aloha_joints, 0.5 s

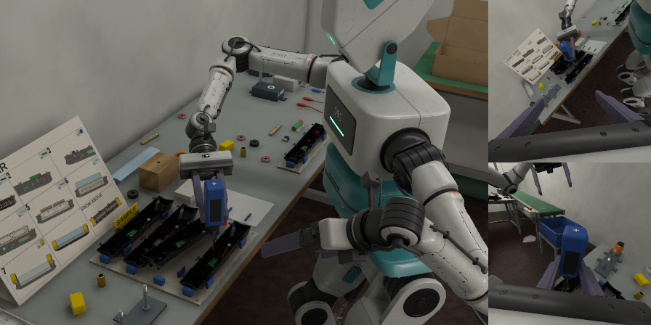R joints 95 35 -111 100 -22 26 -77, 456 72 159, -1 89 -45, 100 1 0, 42. L joints -21 68 62 112 119 -97 117, 350 381 288, 41 -62 -67, -91 -24 -34, 128. Torso joints 326. Base. Camera 641 1219 1009, -18 -84 -52, -98 20 3
[-0.367, 1.193, 1.090, 1.959, 2.084, -1.701, 2.044, 1.00, 1.666, 0.616, -1.938, 1.742, -0.377, 0.457, -1.352, 0.33, 0.326, 0.000, 0.000, 0.000]

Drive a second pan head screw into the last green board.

[-0.367, 1.194, 1.089, 1.957, 2.084, -1.700, 2.043, 1.00, 1.653, 0.614, -1.938, 1.738, -0.379, 0.455, -1.358, 0.25, 0.326, 0.000, 0.000, 0.000]
